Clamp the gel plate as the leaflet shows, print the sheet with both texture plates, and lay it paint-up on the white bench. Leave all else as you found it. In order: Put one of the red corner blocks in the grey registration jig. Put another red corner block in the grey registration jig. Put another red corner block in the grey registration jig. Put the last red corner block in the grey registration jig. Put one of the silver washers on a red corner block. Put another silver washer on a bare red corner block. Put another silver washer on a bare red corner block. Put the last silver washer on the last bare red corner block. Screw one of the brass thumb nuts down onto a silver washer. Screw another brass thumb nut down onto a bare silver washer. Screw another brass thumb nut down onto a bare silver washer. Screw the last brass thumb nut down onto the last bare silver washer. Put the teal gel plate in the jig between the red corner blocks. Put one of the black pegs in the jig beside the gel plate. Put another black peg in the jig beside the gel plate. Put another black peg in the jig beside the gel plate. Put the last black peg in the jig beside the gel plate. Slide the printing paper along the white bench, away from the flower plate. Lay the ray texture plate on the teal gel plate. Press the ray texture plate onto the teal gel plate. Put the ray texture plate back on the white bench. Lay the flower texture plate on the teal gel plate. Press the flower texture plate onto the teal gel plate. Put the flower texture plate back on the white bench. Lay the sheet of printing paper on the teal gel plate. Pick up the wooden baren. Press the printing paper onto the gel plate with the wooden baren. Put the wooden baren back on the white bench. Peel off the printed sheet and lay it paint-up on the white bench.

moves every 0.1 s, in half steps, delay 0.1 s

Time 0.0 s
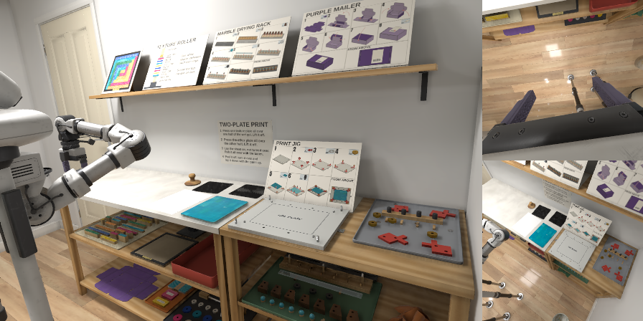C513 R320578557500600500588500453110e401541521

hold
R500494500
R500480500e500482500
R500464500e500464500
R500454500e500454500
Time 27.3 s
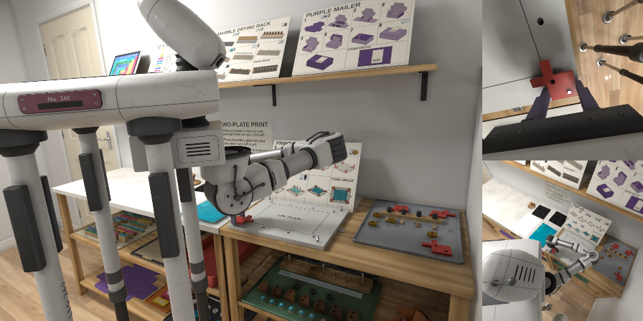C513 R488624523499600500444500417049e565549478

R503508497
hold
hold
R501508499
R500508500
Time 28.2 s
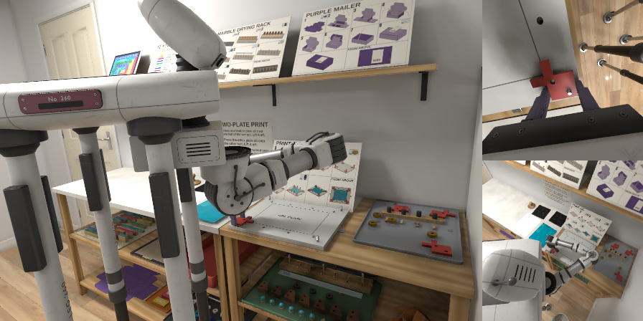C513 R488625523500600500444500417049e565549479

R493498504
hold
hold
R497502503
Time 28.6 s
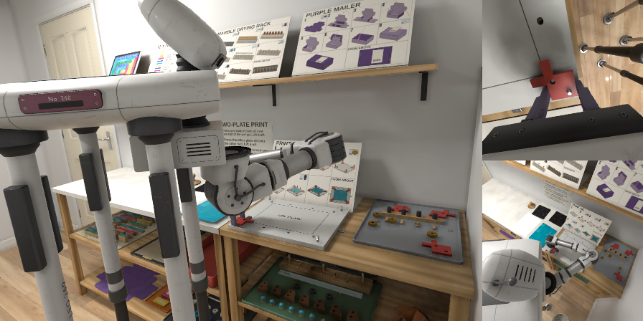C513 R488625523501600499444500417049e565549479

R499504501
R499504501
hold
hold
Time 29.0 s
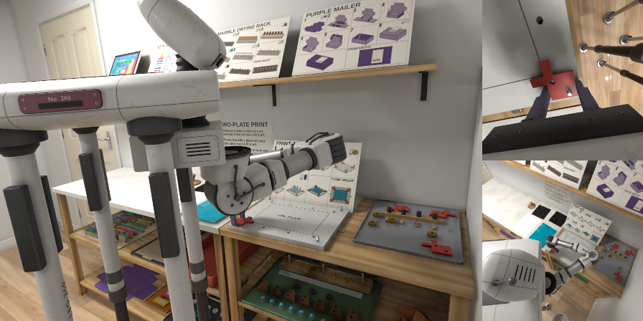C513 R488625523500600500444500417049e565549479

R499500501500500500515
hold
hold
hold
hold
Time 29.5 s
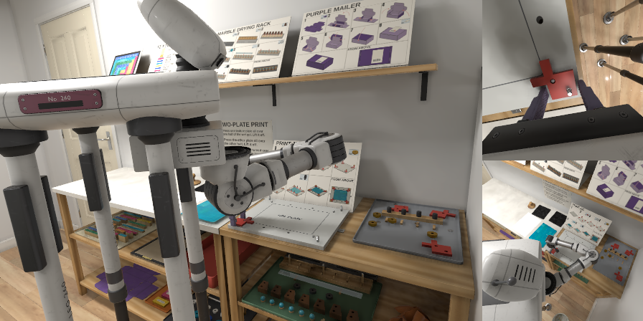C513 R488625523500600500444500417064e565549479

hold
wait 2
R500482500
R504462499
R527452488
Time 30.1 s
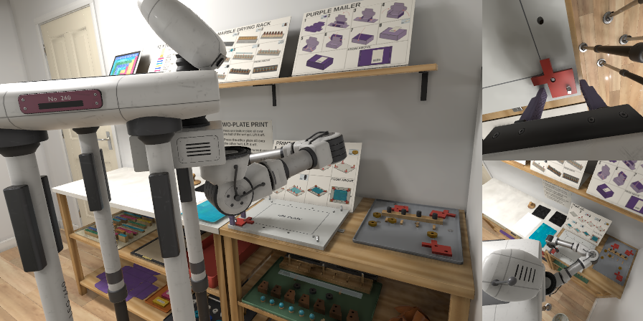C513 R489620523500600500444500417064e565547478

R554452476
R580470465
R596490458500498500500
R601500456
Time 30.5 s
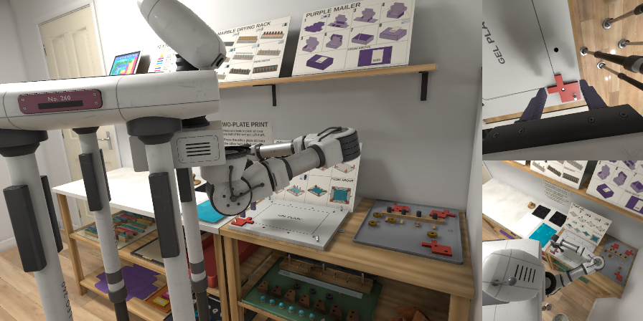C513 R504615516500600500444500417064e572544458

R601500456
R601500456e514512379
R601500456499498499500e507516383
R601500456e497508390
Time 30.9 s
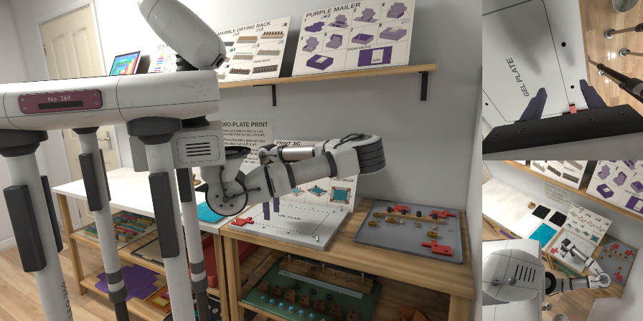C513 R526615507499600500445500416064e576546432

R603500454e490506394
R600500454
R601500456500498500500
R601500456
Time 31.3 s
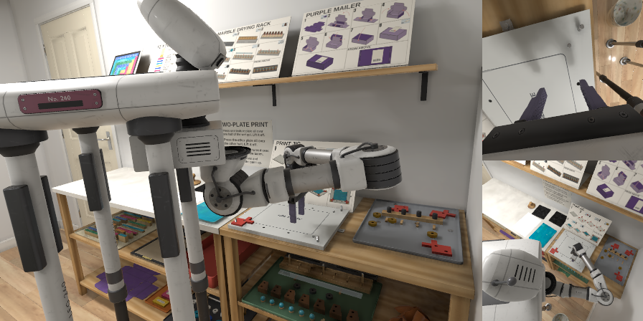C513 R550615496499600500446500416064e572548410

R601500456
R600502454
R600502454499498499500
R601500456
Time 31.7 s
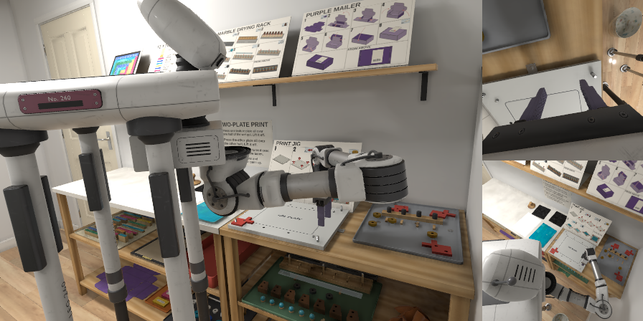C513 R569615488499600500447500415064e568550397

R601500456
R601502456
R601502456
R601500456499498499500
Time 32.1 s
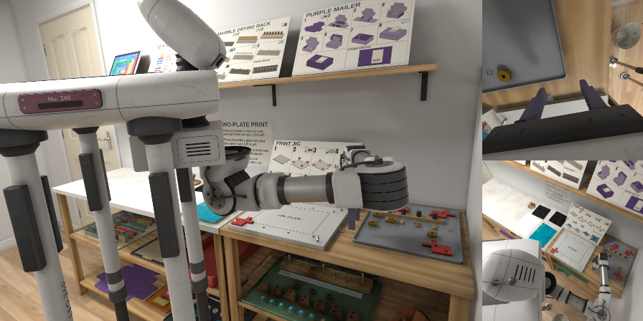C513 R591615478499600500447500415064e565551392

R600500454
R600500454
R601502456501498499500
R601502456
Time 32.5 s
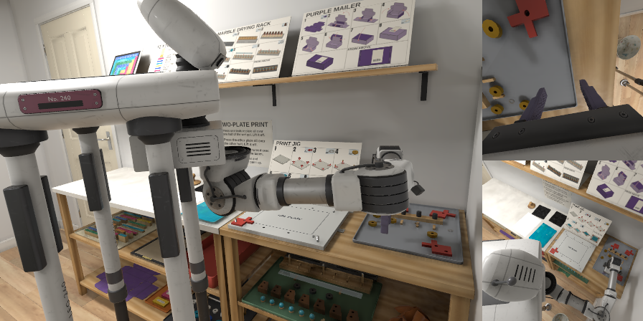C513 R615615467499600500449500414064e565552391

R601502456
R600500457499500499500
R599504458499498499500
R586516462
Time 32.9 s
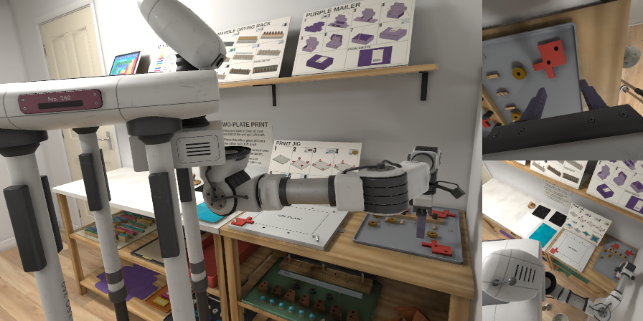C513 R637615458499600500450500414064e568554397

R569524470
R539518485
hold
hold
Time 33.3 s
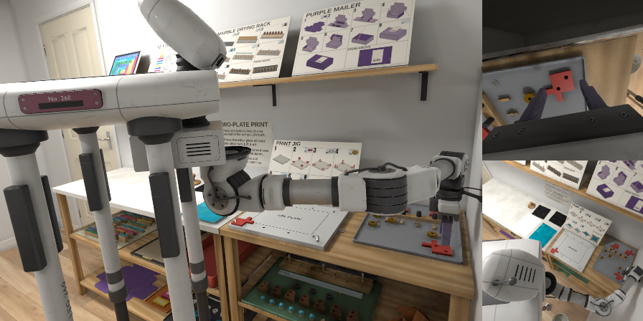C513 R643618455500600500450500413064e570557401

R500500500500500500500
hold
hold
hold
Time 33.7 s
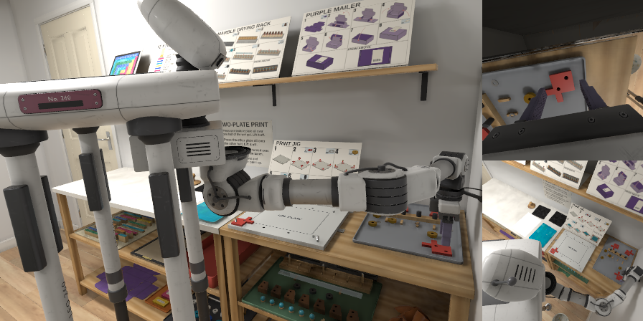C513 R644618455500600500450500413064e570557401

hold
R500524503
R501546504
R503550503
R500536500
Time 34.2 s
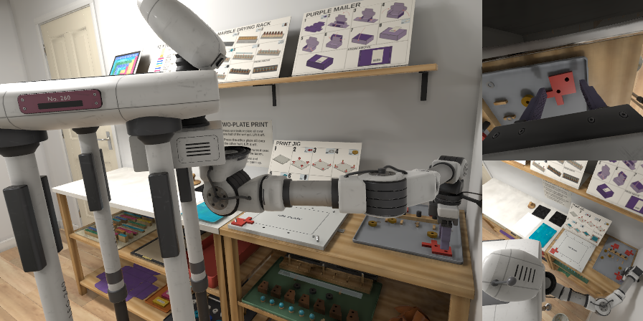C513 R644626455500600500450500414064e571561402

R499520501
R500506500
hold
R500500500500498500460
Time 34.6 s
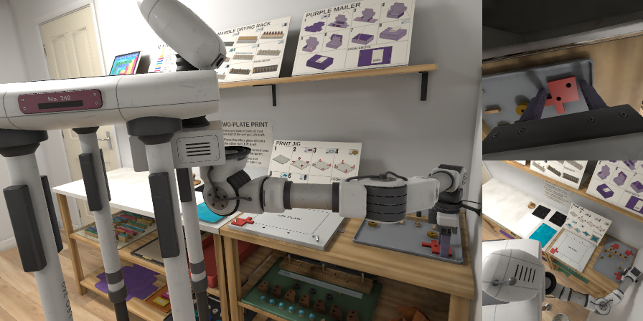C513 R644628455500600500450500414064e571562402

R500500500500498500460
R500500500500500500460
R500500500500502500460
R500500500500500500460
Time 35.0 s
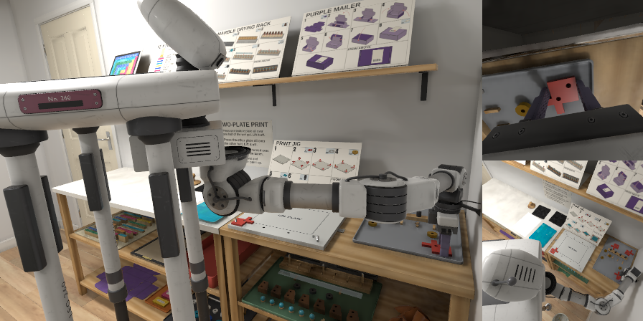C513 R644628455500600500450500413049e571562402

R500500500500500500490
R500500500500500500490
R500500500500500500490
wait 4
R487458504
R470422509
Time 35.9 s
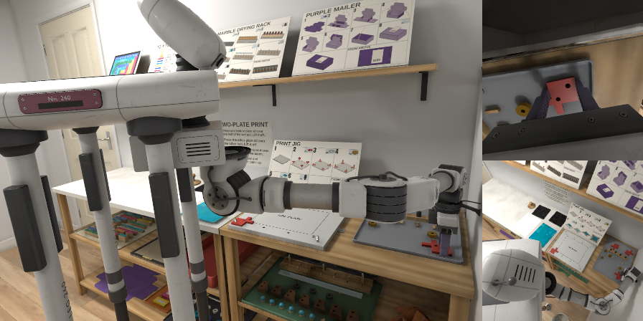C513 R643626456500600500450500413049e571560401

R440428516
R415462521500502500500e476484451
R400486526500504500500e476490454
R398496529e476494457
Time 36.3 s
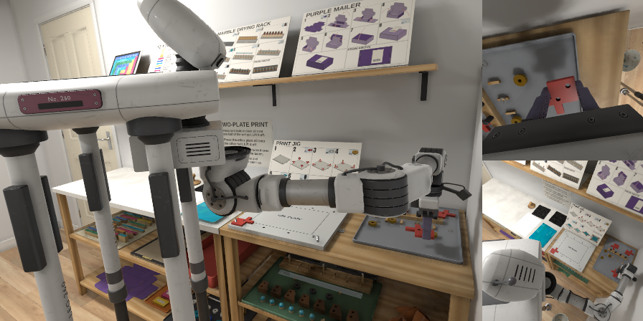C513 R627615460501600500449500414049e566554392

R395500529e481490468
R395500529501502501500e482490473
R395502529501504501500e485492478
R395498529e486494480
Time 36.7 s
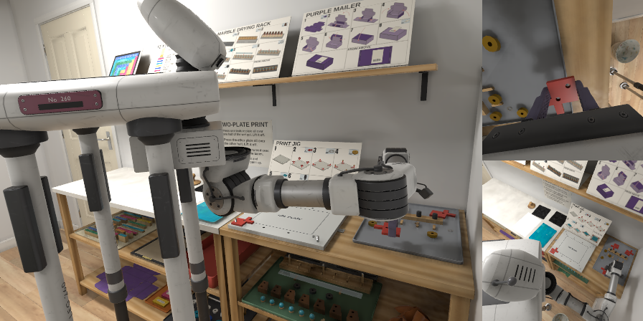C513 R604615466501600500448500415049e562552386

R395498529
R395500529500502503500
R396502530
R396500530501504501500
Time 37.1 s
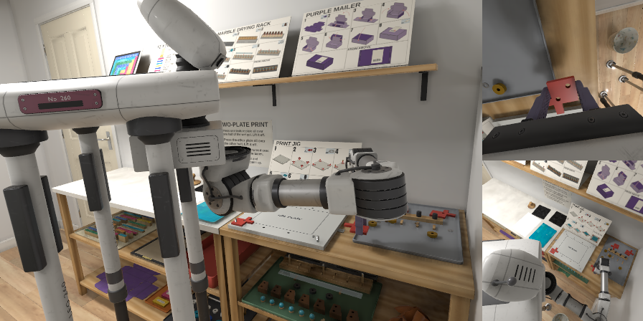C513 R582615472500600500446500416049e560550384

R395500529
R398502529
R409510526500502500500
R423516521
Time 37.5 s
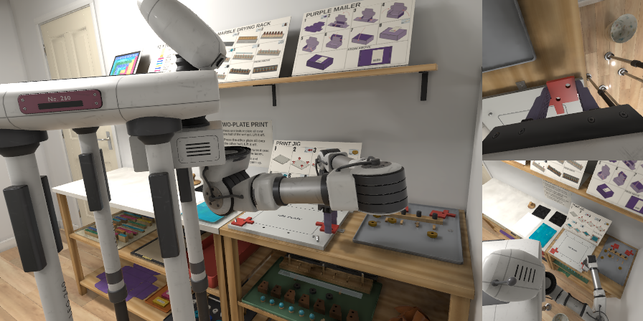C513 R558617478501600500445500417049e562549387

R454512513
hold
R500500500
hold
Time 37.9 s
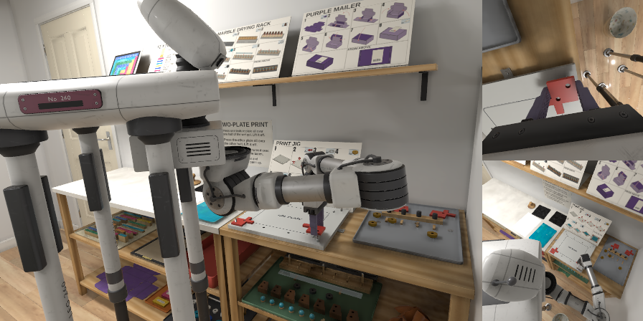C513 R554618479500600500444500417049e564549389

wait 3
R500500500
R499504499
R499510499
R499518499
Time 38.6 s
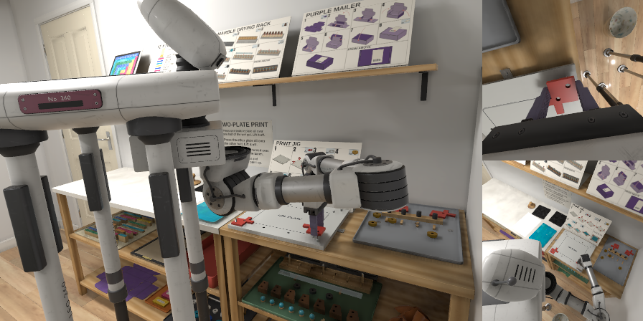C513 R554619479500600500444500417049e564550389

R499524501
R499528501
R500526500
R500522500
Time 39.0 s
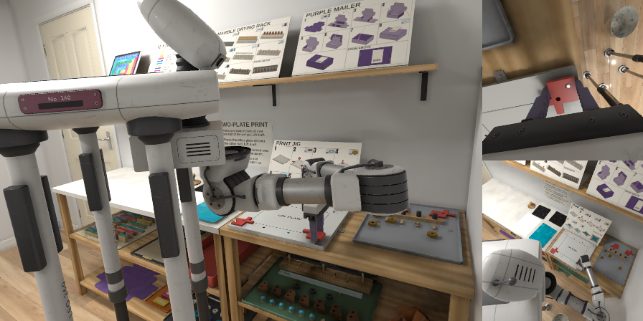C513 R554624479500600500445500417049e564552390

R500512500
R500504500
hold
hold
R500504500500500500515
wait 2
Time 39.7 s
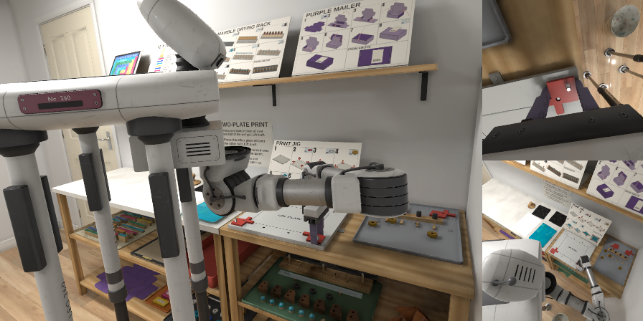C513 R554626479500600500445500417049e564553390

hold
R500502500
hold
hold
hold
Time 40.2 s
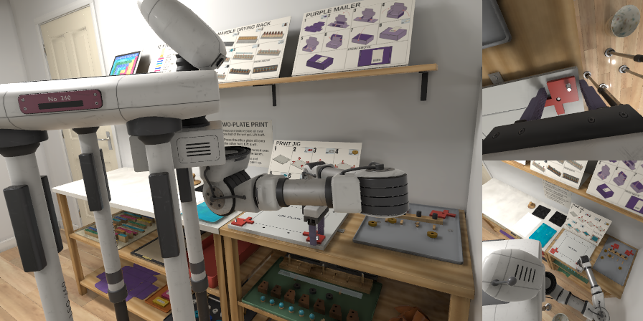C513 R554626479500600500445500417063e565553390

R500482500
R504462502500504500460
R524450510500518500460
R549452525500536500460
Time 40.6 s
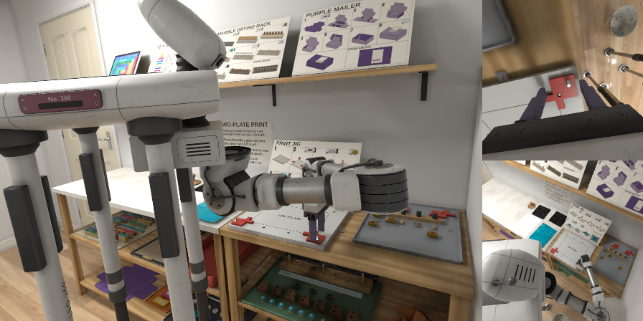C513 R558618481500600500437500422050e564550390

R574468540500558500460
R589486550500574500460
R596498552500580500472
R598500553500580500500
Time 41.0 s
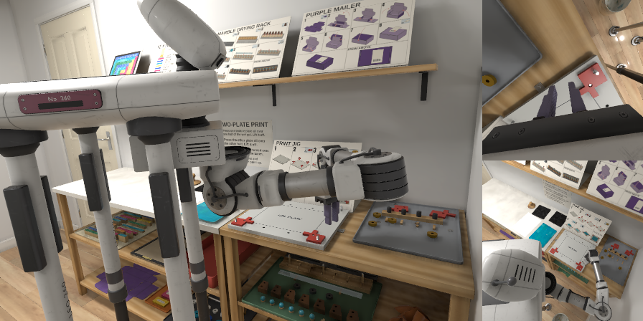C513 R577615491500600500406500465005e568547400

R599498555500580500500e524506560
R601498553500580500500
R599500552501580499500
R598500553500580497500
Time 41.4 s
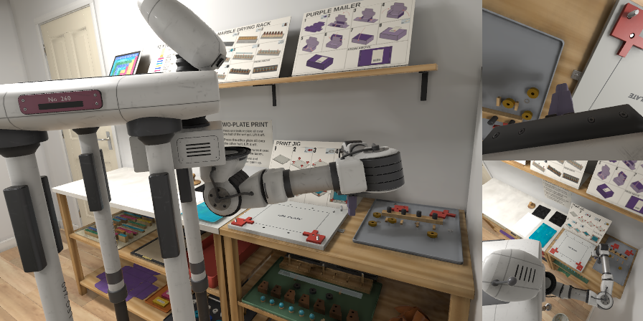C513 R595614501499600500401499516000e573548414

R598500553499580499500
R601500553499578499500
R601502553500580497500
R599504555502576496500
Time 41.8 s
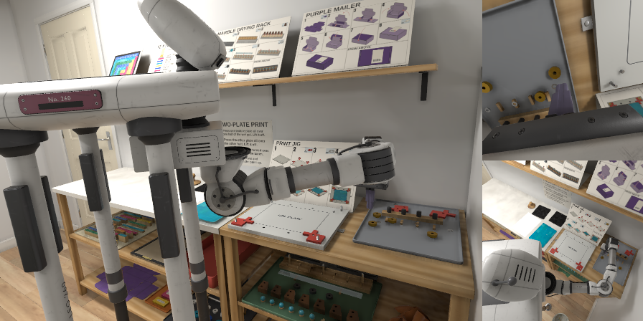C513 R619614514499600500432499574000e576549432

R601512556512554483500
R603520559519530468500
R608524560526514455500
R601526559528504454500
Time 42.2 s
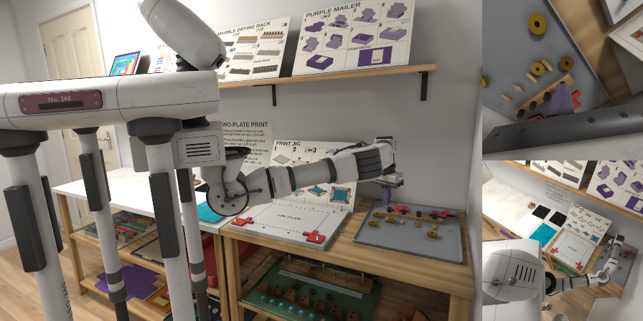C513 R641617527523596514450500586000e576554444

R563518537519500468500
R522506515
hold
hold
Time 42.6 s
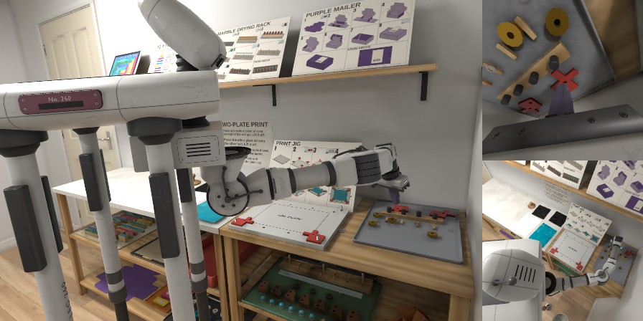C513 R646619530532593519449500586000e576556445

hold
hold
hold
R529512516
R553524532500498500500
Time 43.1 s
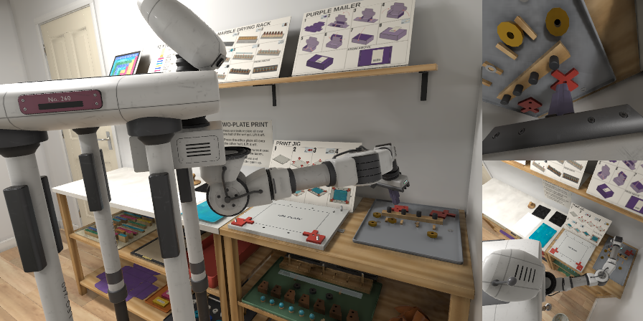C513 R647619530532593519449500586000e576557447

R546530531
R528526518
R513522507
R503520503
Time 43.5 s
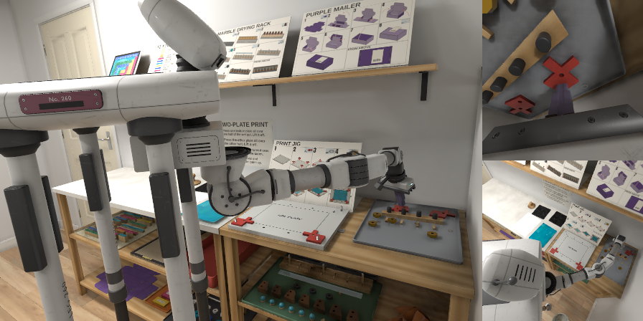C513 R655624536532593520448499586000e574563460

R501512501
hold
hold
R484508498
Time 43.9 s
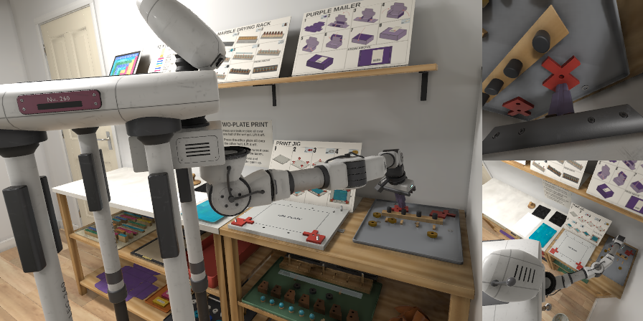C513 R655625536532593520448500586000e574563460

R468508495
R456508492
R455508490
R455506490
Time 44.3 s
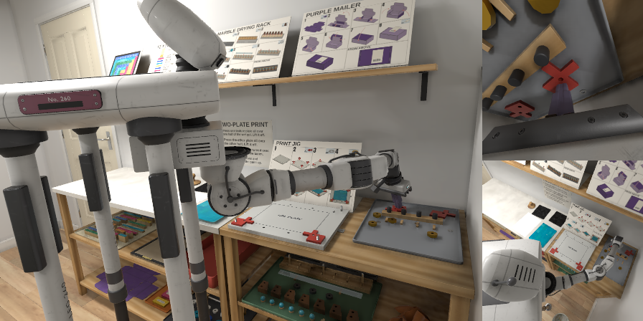C513 R648625534533592520449500586000e576560450

R455506490
R454506492
R454506492
R455506490
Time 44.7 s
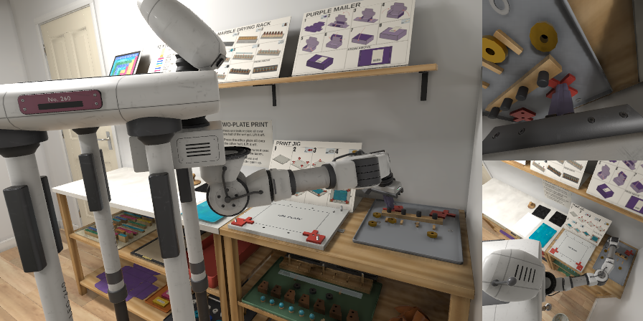C513 R640625533533592520449500586000e577558443

R459504492
R473504495
hold
hold
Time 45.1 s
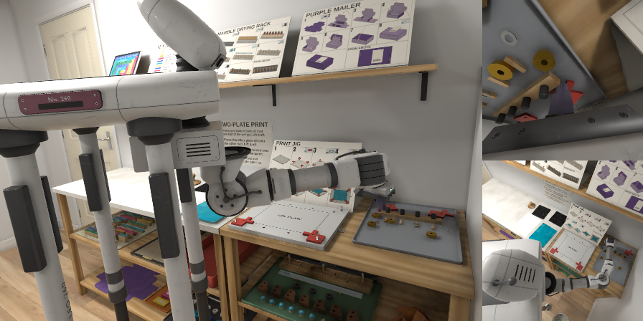C513 R634626532533592519448500586000e577556439

hold
R497488500496500507500
R497472500491500514500
R500468497487500524500
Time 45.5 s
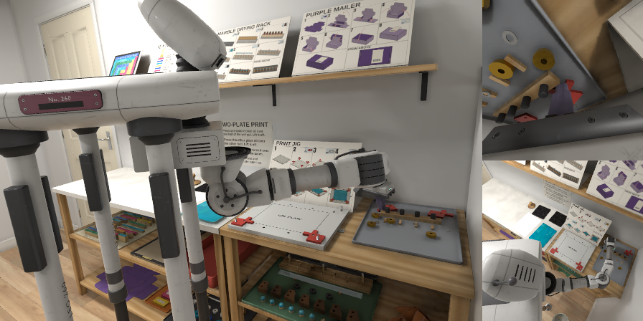C513 R633623531528595517448500586000e577555442

R499476496479500533500
R499482496476500539500
R496484498478500535500
R496490498487500521500
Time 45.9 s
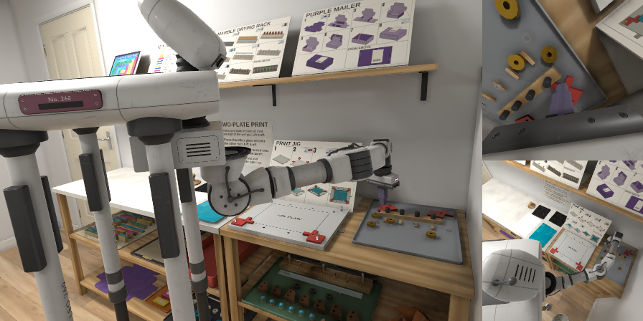C513 R633618531503600502448500586000e574556460

R497496500
hold
hold
R501486499500526500540
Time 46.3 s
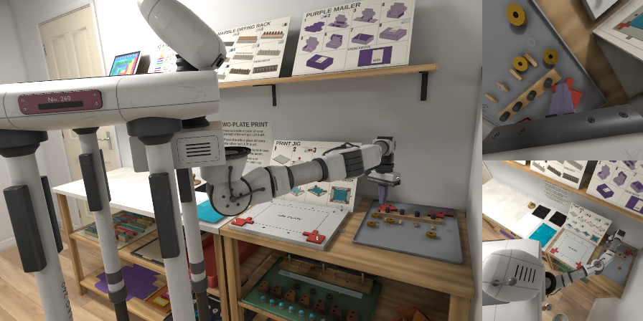C513 R632618531500600500448500586000e573557463

R501476499500552500540
R501480499500568500540
R500494497499578499540
R500502497499582499540
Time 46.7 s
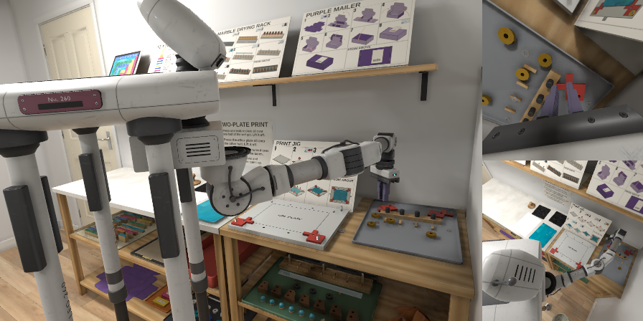C513 R633615530500600500500500600038e572555463

R500504497500580500500
R503512497500568500500
R503522497500550500500
R500518500500528500500
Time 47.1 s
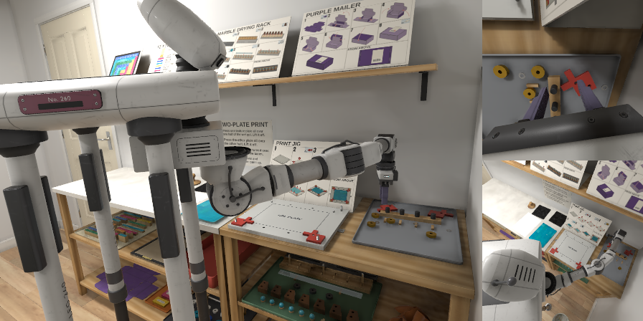C513 R633618530500600500543500590056e573556462

hold
R500500500
hold
hold
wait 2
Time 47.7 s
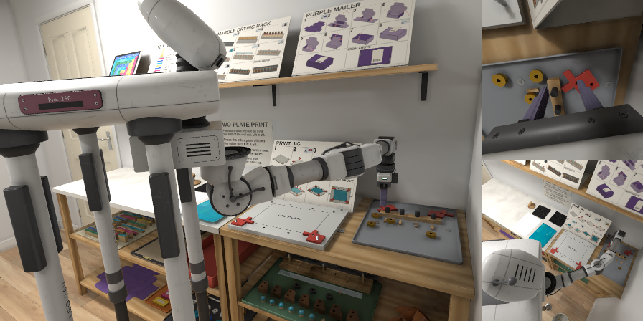C513 R633618530500600500545500589056e573556462

R506490503503470494510
R513482507506440489500
R517486509509420486500
R520498512510412485500
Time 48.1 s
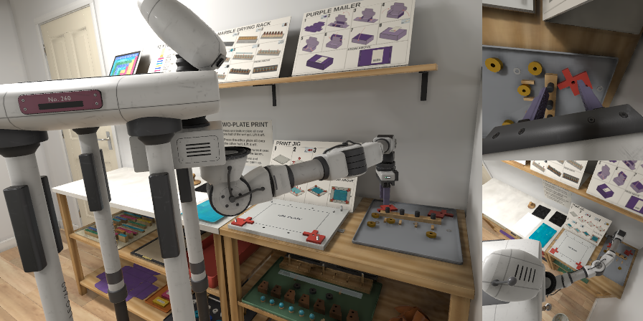C513 R635615531506600505509495599066e574555459

R520506512512408483500
R517506515512406483500
R515506513510406485500
R515506513510406485500
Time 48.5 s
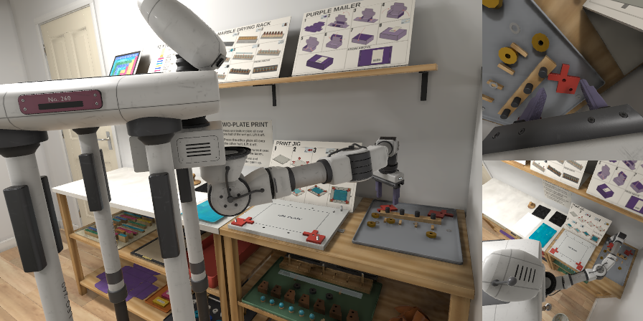C513 R639617534510598518443491582066e575557454

R517506512512408483500
R514506512512408483500
R512504513510406485500
R511506512509412486500
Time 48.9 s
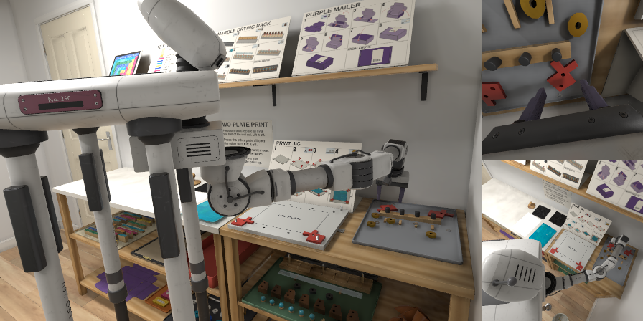C513 R642618537503595532402497518066e575562455

R507506507507444490500
hold
hold
hold
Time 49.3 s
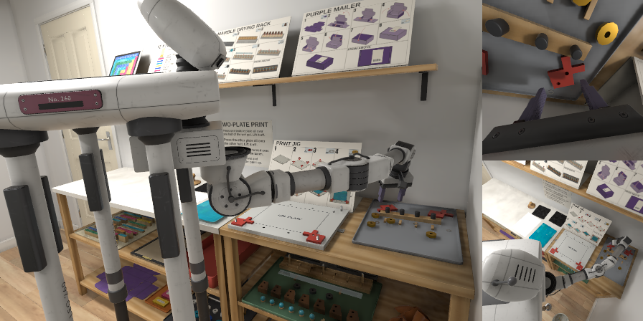C513 R643618537500594535400500502066e574564458

hold
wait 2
R501520510
R501540518500502500500
R500544520
